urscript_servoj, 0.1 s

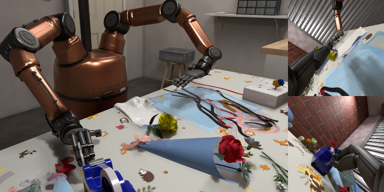R joints 55 75 29 76 -38 -63 -25, 640 -472 804, 82 -29 -50, 47 -17 87, 0, tips 13 36 103, 17 44 104, 4 44 105, -11 40 102. L joints 11 67 -2 67 47 66 -130, 554 77 810, 0 -41 -91, 1 91 -41, 25, tips 46 -87 62, 22 -120 81, 4 -129 86, -14 -122 82. Torso joints 71. Camera 1054 -745 1148, -62 70 -35, 74 67 1
servoj([0.9666, 1.3106, 0.5123, 1.3325, -0.6631, -1.1015, -0.4358]) # right
rq_move(255) # right
set_thumb([0.013, 0.036, 0.103]) # right
set_index([0.017, 0.044, 0.104]) # right
set_middle([0.004, 0.044, 0.105]) # right
set_ring([-0.011, 0.040, 0.102]) # right
servoj([0.1869, 1.1672, -0.0368, 1.1682, 0.8160, 1.1508, -2.2669]) # left
rq_move(177) # left
set_thumb([0.046, -0.087, 0.062]) # left
set_index([0.022, -0.120, 0.081]) # left
set_middle([0.004, -0.129, 0.086]) # left
set_ring([-0.014, -0.122, 0.082]) # left
set_torso([0.071])

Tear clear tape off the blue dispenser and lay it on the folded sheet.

servoj([0.9665, 1.3087, 0.5128, 1.3358, -0.6598, -1.0996, -0.4384]) # right
set_thumb([0.013, 0.040, 0.102]) # right
set_index([0.017, 0.039, 0.102]) # right
set_middle([0.004, 0.042, 0.104]) # right
rq_move(178) # left
set_index([0.023, -0.120, 0.081]) # left
set_middle([0.004, -0.128, 0.086]) # left
set_ring([-0.015, -0.121, 0.083]) # left
